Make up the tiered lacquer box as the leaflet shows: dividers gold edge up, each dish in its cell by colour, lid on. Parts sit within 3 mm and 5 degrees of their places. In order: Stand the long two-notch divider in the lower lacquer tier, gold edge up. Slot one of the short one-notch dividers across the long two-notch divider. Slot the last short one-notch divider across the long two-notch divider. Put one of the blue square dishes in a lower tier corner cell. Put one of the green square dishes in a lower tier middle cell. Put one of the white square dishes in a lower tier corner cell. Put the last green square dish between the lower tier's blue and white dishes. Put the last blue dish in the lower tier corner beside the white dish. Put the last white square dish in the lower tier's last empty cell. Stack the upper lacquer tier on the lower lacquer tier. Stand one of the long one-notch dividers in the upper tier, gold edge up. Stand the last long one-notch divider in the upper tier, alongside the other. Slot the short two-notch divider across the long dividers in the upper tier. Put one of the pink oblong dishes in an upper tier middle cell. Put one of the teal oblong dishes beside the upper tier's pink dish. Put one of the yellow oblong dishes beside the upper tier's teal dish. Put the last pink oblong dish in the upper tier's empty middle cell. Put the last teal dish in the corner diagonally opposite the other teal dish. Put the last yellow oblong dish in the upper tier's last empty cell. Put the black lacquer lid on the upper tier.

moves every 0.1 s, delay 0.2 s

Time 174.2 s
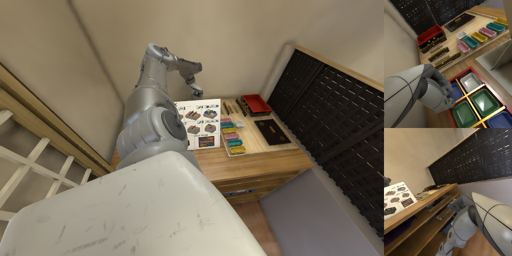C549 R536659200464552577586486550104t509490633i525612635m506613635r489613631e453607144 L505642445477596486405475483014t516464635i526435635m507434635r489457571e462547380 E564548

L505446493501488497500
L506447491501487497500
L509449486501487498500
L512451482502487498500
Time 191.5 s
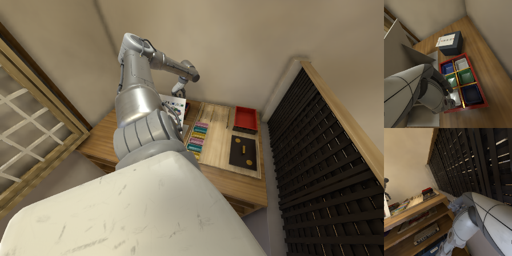C549 R536660200464552577586486550104t509490633i525612635m506613635r489613631e454607144 L481640442529596502595471506016t516466635i524434636m507434635r489457571e449543376 E564548

Lt503482494i499492502m499507497
Lt503483493i499492501m499507496
Lt503484491i499492501m500507496
Lt503484491i499492501m500507496
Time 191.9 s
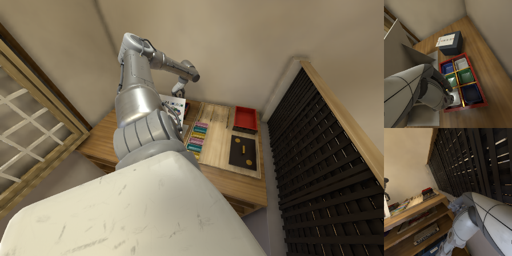C549 R536660200464552577586486550104t509490633i525612635m506613635r489613631e454607144 L481640442529596502595471506000t519450630i524428637m506441633r489457571e449543376 E564548

Lt503485490i500492501m500507496
Lt503488492i500492501m500506496
Lt502490493i501492500m500506496
Lt502492495i501492500m500506496
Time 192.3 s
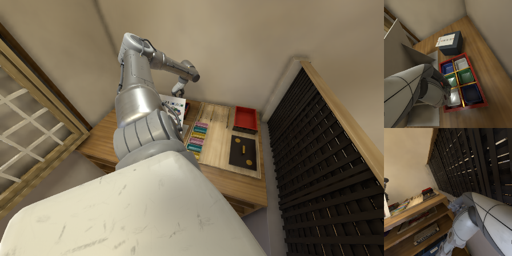C549 R536660200464552577586486550104t509490633i525612635m506613635r489613631e454607144 L481640442529596502595471506000t522434621i523419638m506448629r489457571e449543376 E564548

Lt502493496i501492500m499506496
Lt501494496i500492499m500506495
L501499498t501496498i500492499
L508499494500500499500i500492499m500502497
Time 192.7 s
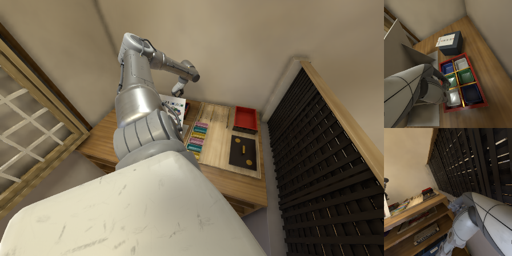C549 R536660200464552577586486550104t509490633i525612635m506613635r489613631e454607144 L481640442529596502595471506000t525422613i524407638m505457623r489457571e449543376 E564548

L517499489500500498500i500492499m500501498
L524501484501500496500i501493499m500501498
L526503482501500495500t500499498i501493499m500501498
L523507484500500496500t500501499m500501498
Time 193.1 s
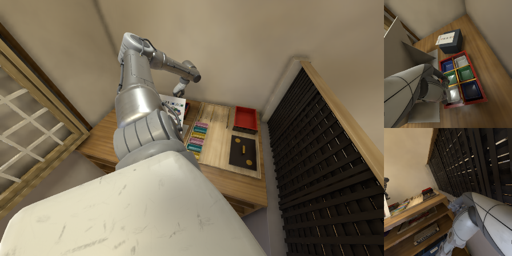C549 R536660200464552577586486550104t509490633i525612635m506613635r489613631e454607144 L487640439531595502595468506000t526419612i524397637m505460619r489457571e449542376 E564548

L519511488500500496500t500502501i500495499m500501498
L511515493500500496500t500502501i500494498m500501498
L503516497t500501500i500494498m500501498
L500509499500500499500m500500498
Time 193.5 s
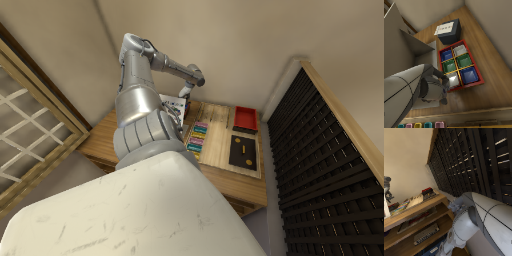C549 R536660201464552577586486550104t509490633i525612635m506613635r489613631e454607144 L496644433537593503593463506000t526420611i525390636m505461617r489457571e449545376 E564548

L500502498m500500498
L500499498t500500499i500498499m500500498
Lm500501497
L499501499
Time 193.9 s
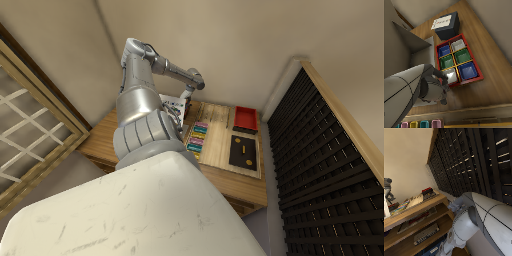C549 R536660200464552577586486550104t509490633i525612635m506613635r489613631e454607144 L496648433539592503592461506000t525420611i525385634m505462614r489457571e449546376 E564548

L498510500t500499499m500501498
L498520500t500499499m500500498
L499523500501500499500m500500498
L500520499m500500498
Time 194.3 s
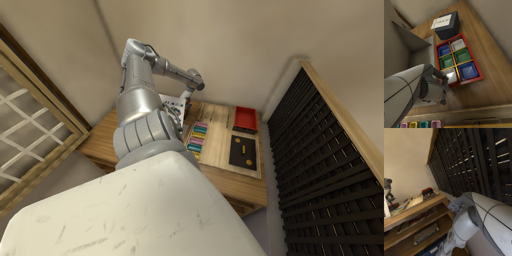C549 R536660201464552577586486550104t509490633i525612635m506613635r489613631e454607144 L496651433539592502592461506000t526420610i525388635m505463611r489457571e450550377 E564548

L503510498t500500499m500500498
L507502497m500500498
L506498497t500500499m500500498
Lt500499499m500500498
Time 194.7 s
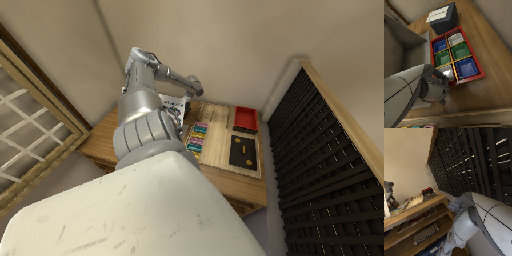C549 R536660200464552577586486550104t509490633i525612635m506613635r489613631e454607144 L497658433540592503592460506000t526419609i525388635m505462608r489457571e451554377 E564548

Lt500499499m500501498
L497499501t500499498m500501497
L492499508
L489498514
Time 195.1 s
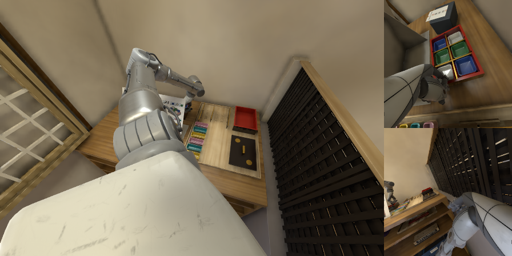C549 R536660201464552577586486550104t509490633i525612635m506613635r489613631e454607144 L498658433540592503592460506000t526419608i525388635m505462606r489457571e451554377 E564548

L493499513t500499499
L499499508t500499499
L501499504
L501498501
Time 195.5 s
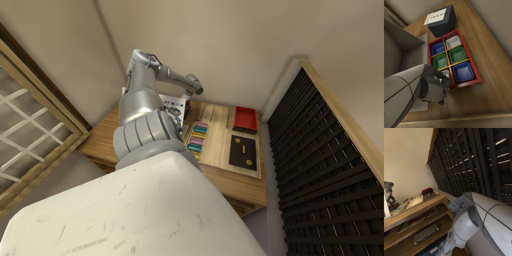C549 R536660200464552577586486550104t509490633i525612635m506613635r489613631e454607144 L494658438540592503592460506000t526418606i525388635m505463604r489457571e452556377 E564548

L500498498t500500499
L499497497i501497499
L498488497
L494479498t500499499
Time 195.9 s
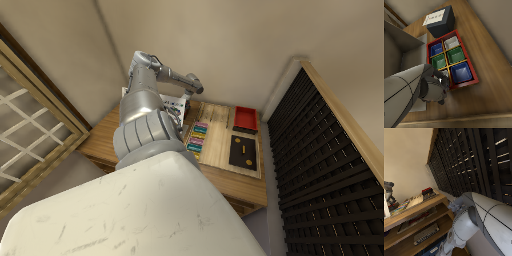C549 R536660200464552577586486550104t509490633i525612635m506613635r489613631e454607144 L495658439540592503592460506000t526418605i525388635m505463604r489457571e452556377 E564548

L481480498t500499498i500497499
L469487498
L467499498
L473510498t500499499
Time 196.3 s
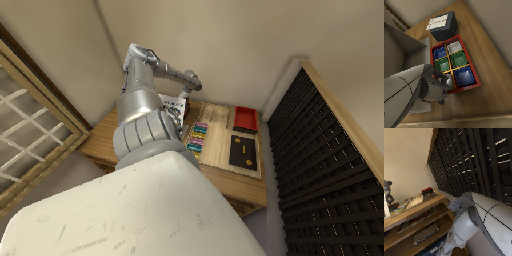C549 R536660200464552577586486550104t509490633i525612635m506613635r489613631e454607144 L489651438539592504592460506000t527417604i525385634m505463604r489457571e447547376 E564548

L485516499
L496517499
L503511498500500501500
L506503497
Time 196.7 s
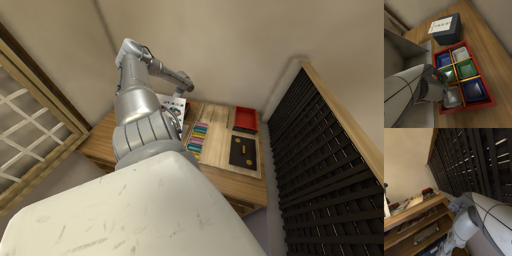C549 R536660201464552577586486550104t509490633i525612635m506613635r489613631e454607144 L480656438540592503591460506000t527416603i525384634m505463604r489457571e446549375 E564548

L505498498
hold
L500499499
L498498499
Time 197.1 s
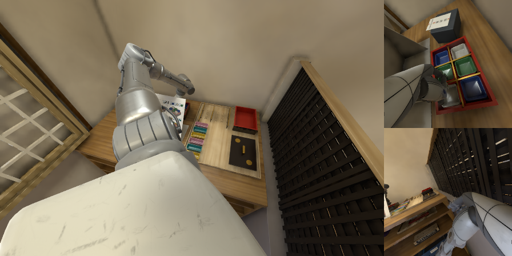C549 R536660200464552577586486550104t509490633i525612635m506613635r489613631e454607144 L481658438539592503592461506000t527416603i525384634m505463604r489457571e446550376 E564548

L498490499
L499481499
L500475499
L500475498
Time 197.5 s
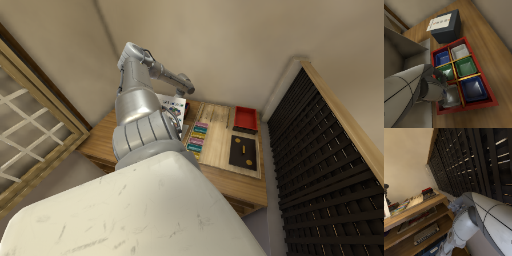C549 R536660200464552577586486550104t509490633i525612635m506613635r489613631e454607144 L481656438539592503592461506000t527416603i525384634m505463604r489457571e446547375 E564548

L500484499
hold
hold
hold
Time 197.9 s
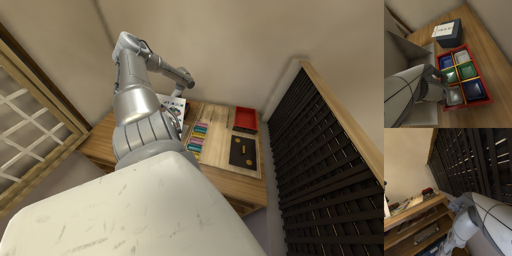C549 R536660201464552577586486550104t509490633i525612635m506613635r489613631e454607144 L480648438539592503592461506000t527416603i525384634m505463604r489457571e445542375 E564548

hold
L490498503
L479498507
L471499511
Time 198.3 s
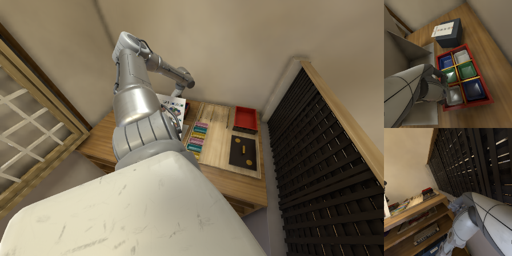C549 R536660200464552577586486550104t509490633i525612635m506613635r489613631e454607144 L480648438539592503592461506000t527416603i525384634m505463604r489457571e445542374 E564548

L468499512
L469499512
L474500510
L485509505
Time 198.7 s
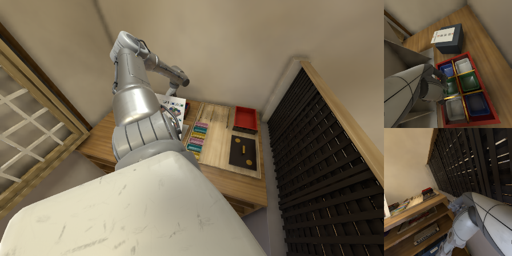C549 R536660200464552577586486550104t509490633i525612635m506613635r489613631e454607144 L467648443539592503592460506000t527416603i525384634m505463604r489457571e444542374 E564548

L495519500
L500523499
L501520500
L502511501
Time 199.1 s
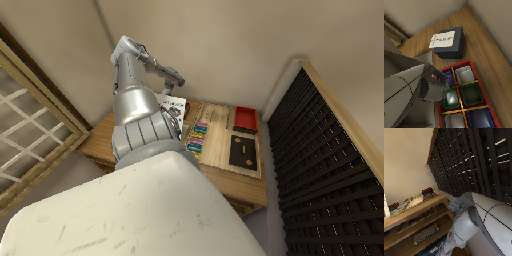C549 R536660200464552577586486550104t509490633i525612635m506613635r489613631e454607144 L462652445539592503592460506000t527416603i525384634m505463604r489457571e444546374 E564548

L502502503
L501499502
hold
hold
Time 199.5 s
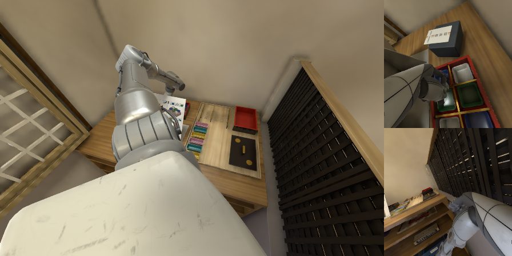C549 R536660200464552577586486550104t509490633i525612635m506613635r489613631e454607144 L462658447539592503592461506000t527416603i525384634m505463604r489457571e445552375 E564548

L500497498
L500488499
L500479503
L501480515
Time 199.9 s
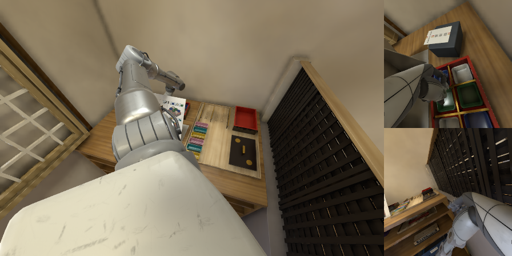C549 R536660200464552577586486550104t509490633i525612635m506613635r489613631e454607144 L462656447539592503592461506000t527416603i525384634m505463604r489457571e444550375 E564548

L502487528
L502500530e525534508
L502511525
L502517513
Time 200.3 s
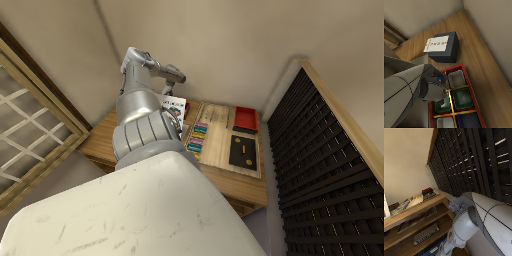C549 R536660201464552577586486550104t509490633i525612635m506613635r489613631e454607144 L462652457539592502592460506000t527416603i525384634m505463604r489457571e450557377 E564548

L500518502
L496510499
L493502500
hold
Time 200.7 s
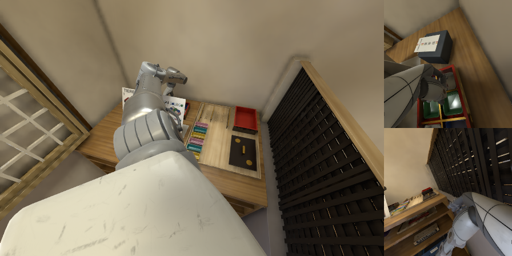C549 R536660200464552577586486550104t509490633i525612635m506613635r489613631e454607144 L462658460539592502592461506000t527416603i525384634m505463604r489457571e457567377 E564548

L498499499
L500499498
L502497498
L502489498
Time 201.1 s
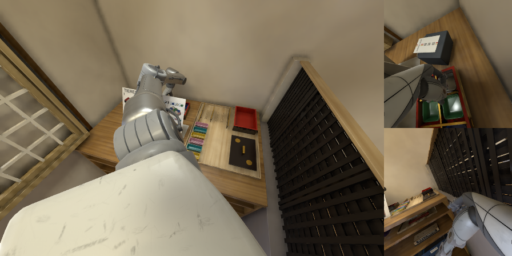C549 R536660200464552577586486550104t509490633i525612635m506613635r489613631e454607144 L461659461539592503592461506000t527416603i525384634m505463604r489457571e457567377 E564548

L501480499
L500475498
L500475498
L500484498
